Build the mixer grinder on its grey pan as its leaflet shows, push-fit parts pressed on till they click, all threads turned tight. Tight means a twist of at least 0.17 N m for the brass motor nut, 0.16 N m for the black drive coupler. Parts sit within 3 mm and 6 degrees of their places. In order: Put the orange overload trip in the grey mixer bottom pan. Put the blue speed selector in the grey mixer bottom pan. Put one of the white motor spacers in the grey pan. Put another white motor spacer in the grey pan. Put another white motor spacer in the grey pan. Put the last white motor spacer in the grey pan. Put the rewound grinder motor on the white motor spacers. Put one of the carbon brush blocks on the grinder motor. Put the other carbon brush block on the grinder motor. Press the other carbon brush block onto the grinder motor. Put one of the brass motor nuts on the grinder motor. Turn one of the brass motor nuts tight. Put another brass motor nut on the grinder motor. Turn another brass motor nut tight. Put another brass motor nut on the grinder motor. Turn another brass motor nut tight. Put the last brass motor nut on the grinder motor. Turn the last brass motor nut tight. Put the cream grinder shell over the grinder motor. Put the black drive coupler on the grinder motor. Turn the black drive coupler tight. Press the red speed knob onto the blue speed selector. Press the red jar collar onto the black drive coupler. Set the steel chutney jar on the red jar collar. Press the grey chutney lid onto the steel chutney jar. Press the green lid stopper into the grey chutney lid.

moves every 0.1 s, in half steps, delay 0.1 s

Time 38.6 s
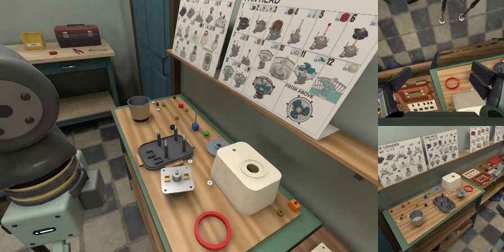C536 R464578283500600500473500596120e404556228

hold
B504498503
B513492512
B526483524
B539476534
B547471541
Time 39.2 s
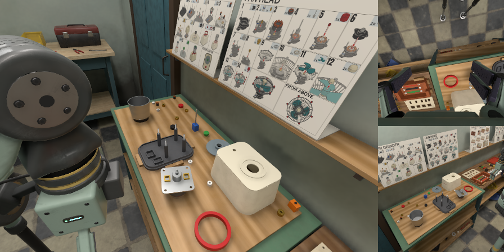C536 R472577287500600500468500595120e412556229

B550470544
B551469545
B545473540
B537477534
B526484524
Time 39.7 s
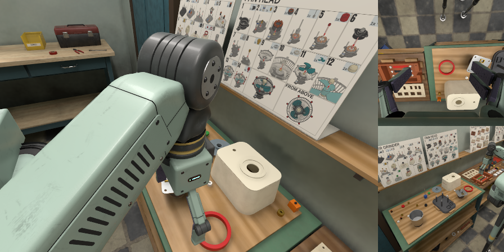C536 R502578302500600500453500588120e455556236

B512493511
hold
hold
hold
hold
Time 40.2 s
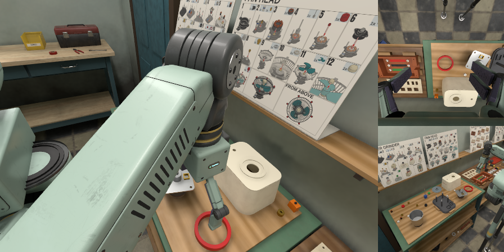C536 R504577305500600500451500587120e459556237

hold
hold
R520514508501526496460e508502502
R545528516504554495460e515500507
R564540524506574494460e522500509
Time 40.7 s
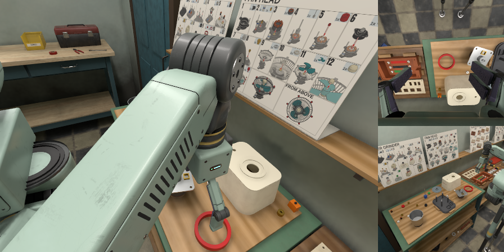C536 R508579306502600500463500593117e460556238

R573546529509584490460e528504511
R580552531510592488460e536510513
R586554533514596490460
R594558536518598491460e547518519
R594558536518598491463e551524518
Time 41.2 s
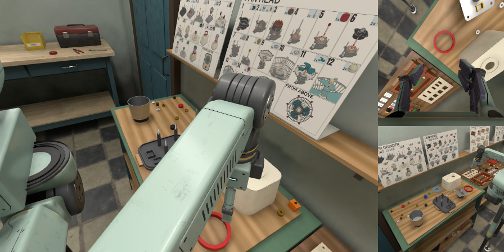C536 R528592314510599505540492591074e468557241

R595560538521596492500e550526520
R597562539524598491500e554536521
R597560537525596493500e554540523
R597560539527596494500
R597562539529596494500
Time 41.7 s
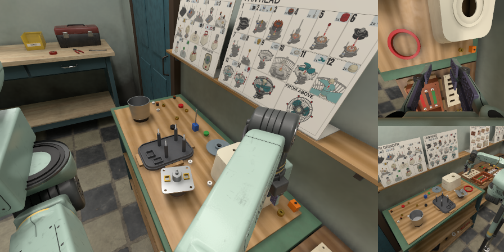C536 R552608324522597510594477525042e482564248

R593560537531594495500
R591558537535594496500
R587556536537590497500
R583554536539588497500
R575552534536584499500
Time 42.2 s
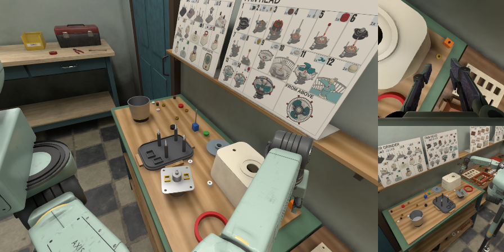C536 R576623334533593515579481442042e494571257

R565548533534576500500
R551540531529562501500
R530526518519536500500
R511514505507514498500
R502506501
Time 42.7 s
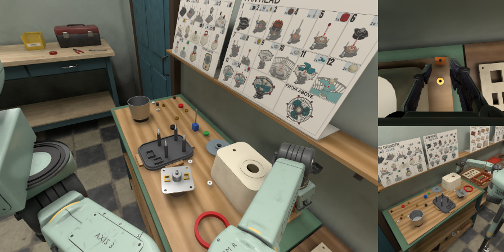C536 R588634341540590517539500408042e501578265

hold
hold
hold
R507516504
R513532510499498502500
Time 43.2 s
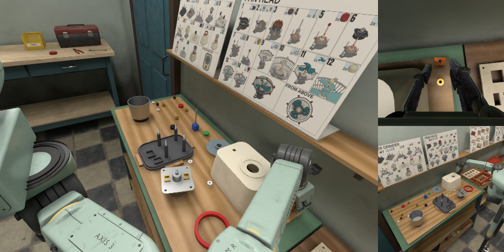C536 R589635341541590517539500408042e502579265

R517538514
R518532510500500500500
R511518504
hold
hold
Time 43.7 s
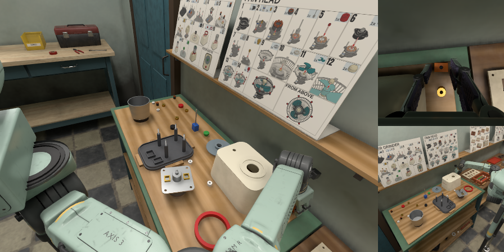C536 R592642343540590517539500408042e504583268

hold
hold
R500500500500500500478
hold
hold
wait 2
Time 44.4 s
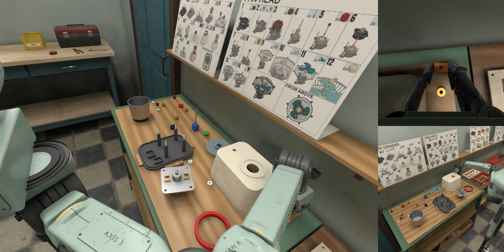C536 R592641343540590517539500408030e504583268

hold
R498498499
R490486497
R482470492500498500500
R461454484498492499500
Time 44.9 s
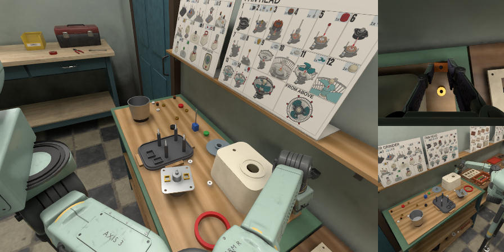C536 R591641343540590517539500408029e504582267

R443446476496482501500
R429438472493474502500
R422432469491470503500
R416428474491466503500
R414426480492464506500
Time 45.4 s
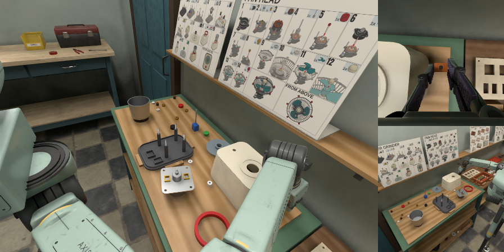C536 R576626336537591519554496416029e494573256

R414428488492462506500
R412434500492460506500
R409452518491460508500
R404470531493458508500
R402486545496458507500e499508496
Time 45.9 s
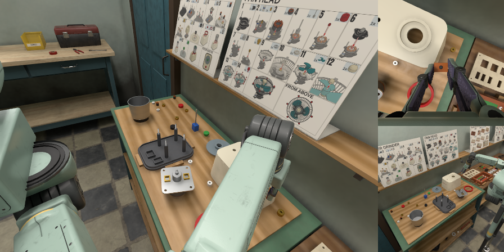C536 R553609335527593523579492439029e484566249

R402498553498458508500e508514500
R400510559500458508500
R398516565500458508500
R397520568502458507500
R396522570502458507500
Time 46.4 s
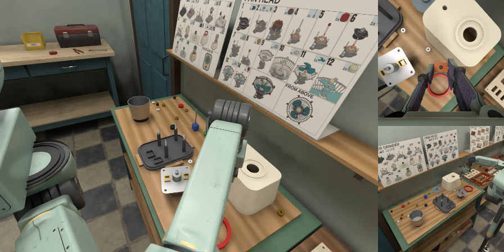C536 R524609349511595528597496476029e487569250

R399524569505458506500
R396528570506458506500
R401530570506460506500
R403534568507460504500
R405538569510462503500
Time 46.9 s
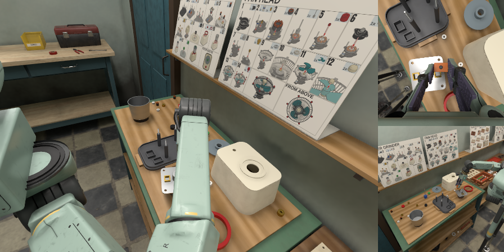C536 R500615365497594533600500509029e494573256

R410540568511464504500
R417542564510466503500
R428544561510470503500
R442542559510474503500
R459538552508480502500
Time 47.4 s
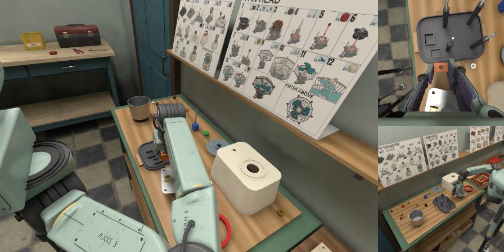C536 R478626382484592536592501540029e506579271

R478528531506488502500
R492516512
R499506502
R502504501
hold
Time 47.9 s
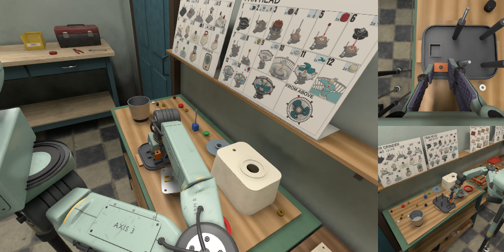C536 R472632389479590538587500549029e510583279

hold
hold
R501504498
R501510496500498500500
R501512498
R500510500
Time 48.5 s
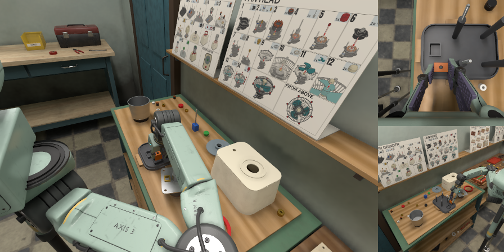C536 R472634389478590538587500549029e510584278

R500510500
R500512500
R500516500
R500520500
hold
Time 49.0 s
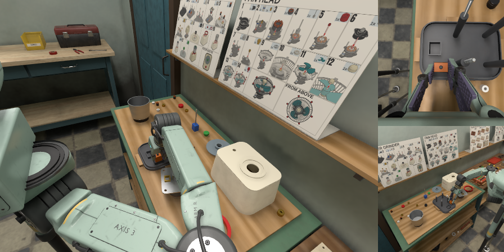C536 R472635389478590539587500549029e510585278

hold
R501508498
R501496498
R501486498
R500476500
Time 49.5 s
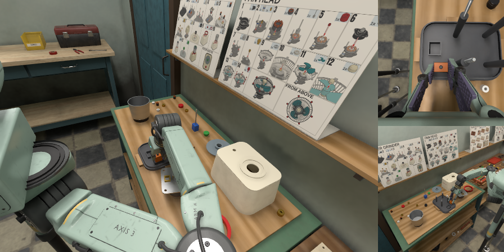C536 R472635388478590538587500549029e509585278

hold
R499494502
hold
hold
hold
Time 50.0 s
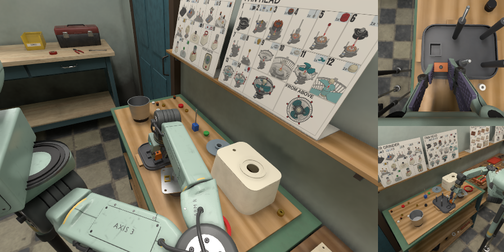C536 R472632389478590538587500549029e509584278

R499506502
R497512503
R497512501
R498510499501502498500
R500510500
R500512500500500500500
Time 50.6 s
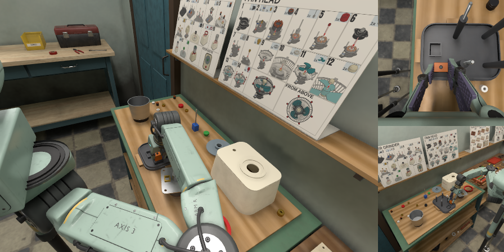C536 R472635389479590538587500549029e510584279

R500516500
R500518500
hold
hold
hold
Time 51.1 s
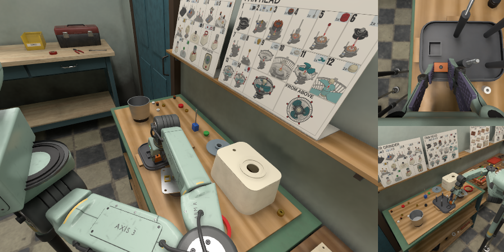C536 R471637389478590539587500549029e510586278

R500516500
R500522500
R500526500
R500522500
hold
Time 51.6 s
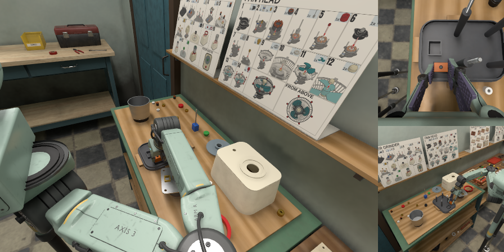C536 R471638389478589540587500549029e510587278

hold
hold
R500514500
R500504500
R500498500
R500496500
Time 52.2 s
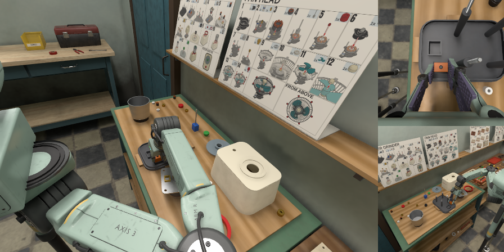C536 R472638389478589539587500549029e510587278

R500494500
hold
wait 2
R500500500
R500502500
R500502500
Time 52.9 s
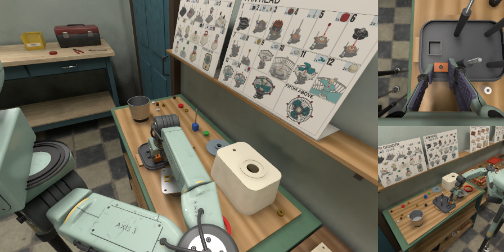C536 R472638389479590538587500549029e510585279

hold
R500500500
hold
R500500500500500500510
R500500500500500500508
hold
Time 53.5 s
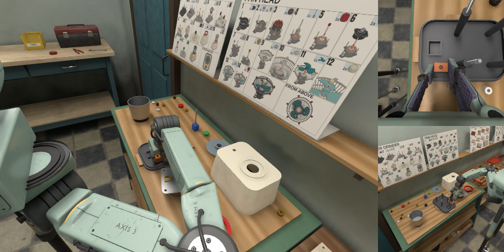C536 R472638389479590538587500549031e510586279

hold
R500500500
R500494500
R500486500
R500478500
R500476500
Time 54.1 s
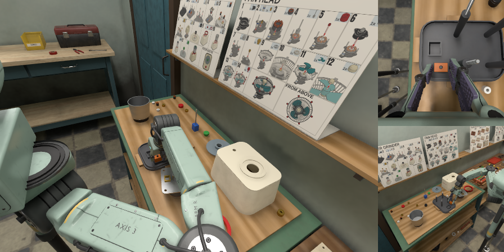C536 R472637389479590538587500549037e510585279

R500484500
hold
hold
hold
R484480503495514503505
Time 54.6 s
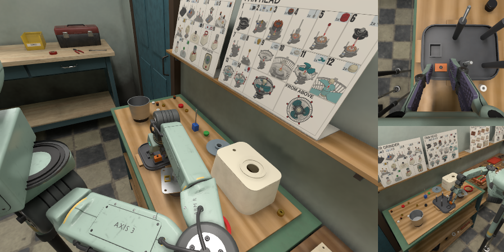C536 R472633389479590538587500549037e510584279

R469458511489528507500
R467446532485538508500
R480448552482544509500
R497448570482550509500
R516454576483552507500e504456600
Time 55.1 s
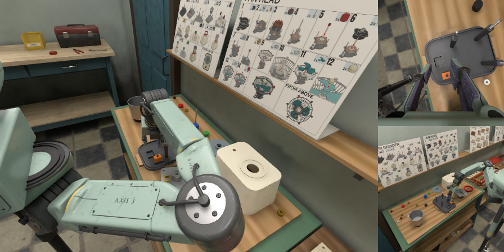C536 R466622397484593533597510520042e511569291

R538462579484554505500e505478598
R558474581484554505500e506498596
R573488581484554503500e501498590
R581504582485556500500e503516591
R583518583486556498500e497514589
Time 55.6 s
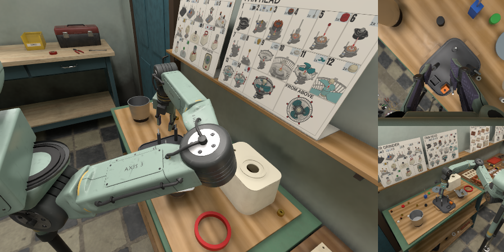C536 R479615418494597523594513470042e511563316

R581528582489554496500e489506589
R577534581489552495500
R572538577492550493500
R570542576492548491500
R566544571494544492500
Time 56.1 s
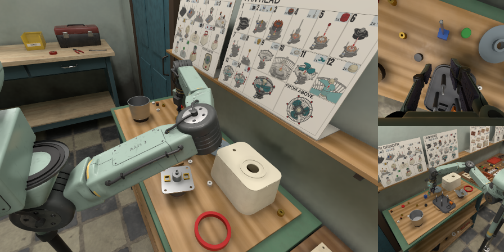C536 R498622440505599513570506429042e508565340

R556540562496538492500
R545536550498530493500
R525526529499518496500
R510516509
R504508499
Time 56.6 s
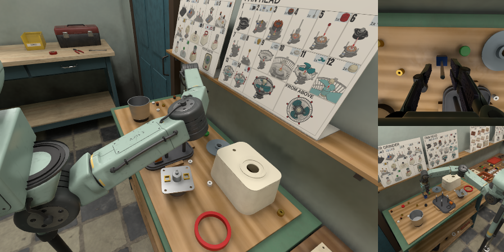C536 R509631452511599506549500413042e501570358

hold
hold
hold
R504518499501498498500
R508536500
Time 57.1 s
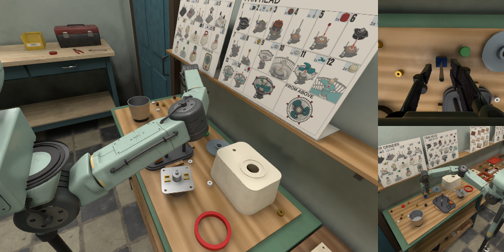C536 R509631452512599507549500413042e501570357

R508544500
R507536504
R503520503
R502508501
hold
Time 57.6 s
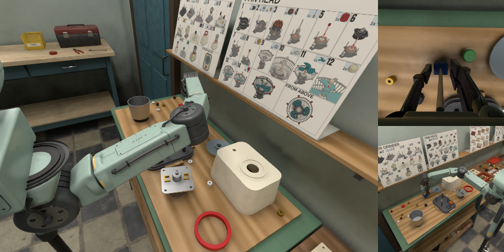C536 R511640453512599507550500413042e502574358

hold
R500500500500500500478
hold
hold
hold
hold
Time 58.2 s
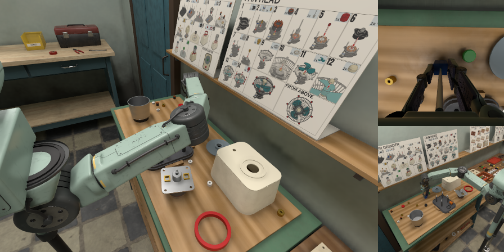C536 R511640453512599507550500413030e502574358

hold
hold
hold
R500496500
R498484499
R492468493
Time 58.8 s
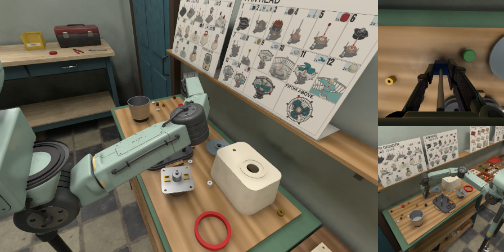C536 R511639453512599507550500413029e502574358

R477442474
R462420455
R449406436
R441408427e513464437
R435416421499500502500e516476436
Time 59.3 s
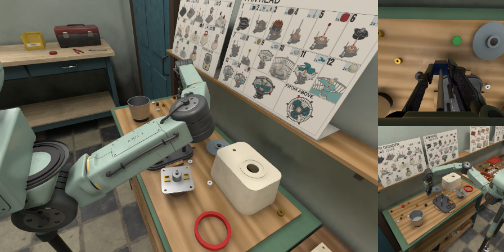C536 R502621442513599508550500413029e503564349

R432428416e518492441
R422448407e517494438
R417478403
R417512405
R415536411
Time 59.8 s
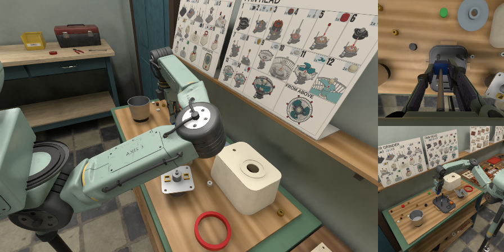C536 R483608419513599509550501413029e508560332

R418558422
R419574431497502503500
R428578448e508522500
R440572464e506524514
R464550480
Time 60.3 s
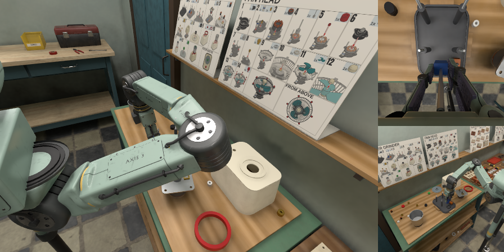C536 R463625401513599508549500413029e510561324

R490524493500500500500
R500508500
R500504500
hold
hold
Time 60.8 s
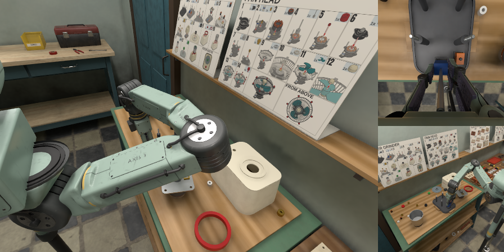C536 R460630399513599507549500413029e511564326

hold
R502506501
R502512501
R502512501
R502510501
R501512498
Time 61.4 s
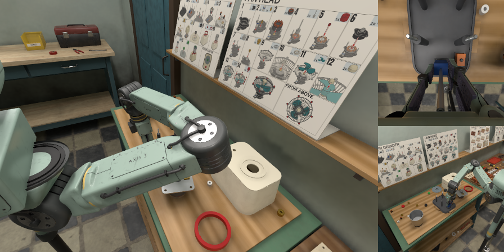C536 R461633399513599507549500413029e511565326

R498514499
R500516500
R500518500
R500516500
hold
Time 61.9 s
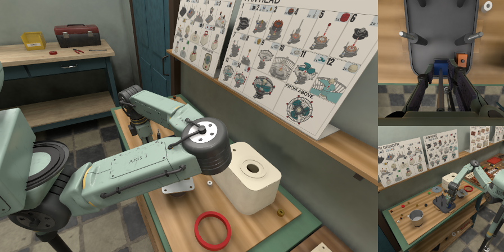C536 R461635399513599508549500413029e511566326

hold
R500516500
R500522500
R500526500
R500524500
hold
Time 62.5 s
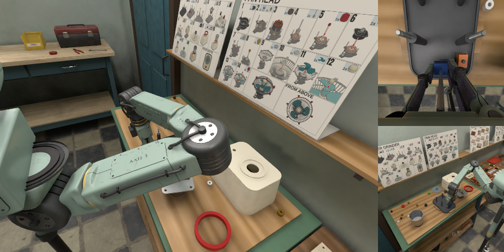C536 R461636399513599508549500413029e511566326

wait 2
R500514500
R500504500
R500500500
R500496500
R500494500
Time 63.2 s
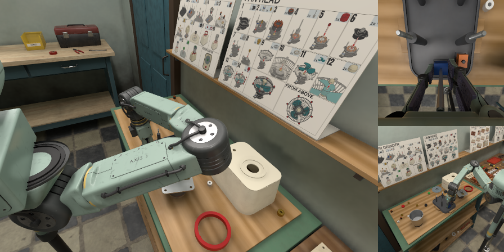C536 R461636399513599507549500413029e511566326

hold
hold
hold
R500500500
R500502500
hold
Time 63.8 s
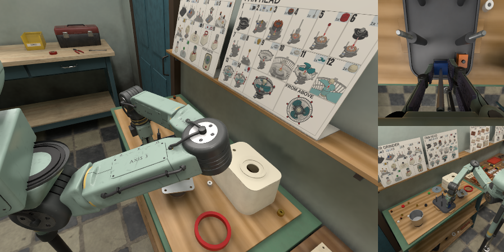C536 R461636399512599507549500413029e511566326

hold
hold
R500500500500500500510
R500500500500500500507
hold
hold
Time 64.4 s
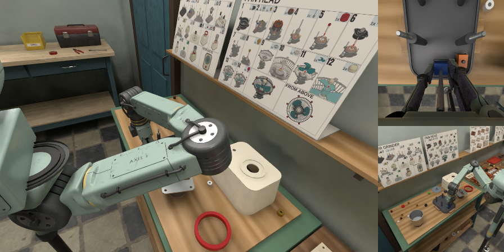C536 R461636399513599507549500413034e511566326

R500492500
R500478500
R493468489
R479466468497498501500
R484468449495498503500
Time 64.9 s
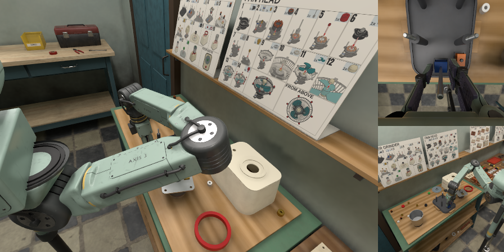C536 R460632398513599508549500413036e511564325

R508470440495502503500e504498440
R544474440497508501500e505508416
R574476445497514501500e503514403
R598480453497518501500
R611482459498520499500
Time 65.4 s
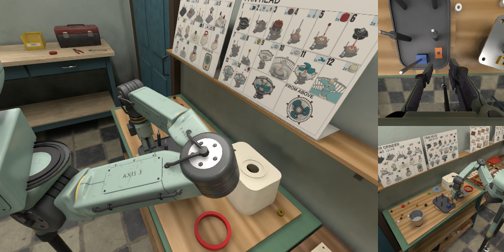C536 R469624383511599504543499410036e511565302

R621486462498524499500
R623492463499524497500
R622502465499526497500
R618510465499526497500
R609526467501528496500
